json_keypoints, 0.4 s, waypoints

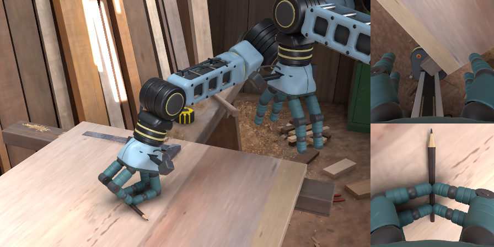R 705 -132 56, 43 8 -90, 89 16 43, 0, tips 19 -8 108, 19 8 108, -19 7 108, -19 -7 108. L 410 -26 200, 0 0 -100, 0 -100 0, 112, tips 19 66 131, 19 -66 131, -19 -66 131, -19 66 131. Camera 926 580 570, -40 -81 -42, -90 44 0
{"right": {"points": [653.8, -142.0, 164.3, 696.1, -133.8, 51.9, 713.8, -130.6, 60.6], "thumb": [18.6, -7.6, 108.2], "index": [18.6, 7.5, 108.0], "middle": [-18.6, 7.5, 108.4], "ring": [-18.6, -7.5, 108.4]}, "left": {"points": [410.7, -26.6, 320.5, 410.4, -92.3, 200.4, 410.4, 39.4, 200.5], "thumb": [18.6, 66.1, 131.0], "index": [18.6, -66.1, 131.0], "middle": [-18.6, -66.1, 131.0], "ring": [-18.6, 66.1, 131.0]}}

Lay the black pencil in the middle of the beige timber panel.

{"right": {"points": [654.7, -140.9, 164.7, 694.5, -133.2, 51.0, 717.3, -129.1, 62.2], "thumb": [18.6, -11.8, 108.1], "index": [18.6, 12.5, 108.0], "middle": [-18.6, 12.5, 108.4], "ring": [-18.6, -12.6, 108.3]}, "left": {"points": [410.6, -27.2, 320.4, 410.4, -92.9, 200.3, 410.5, 38.8, 200.4]}}
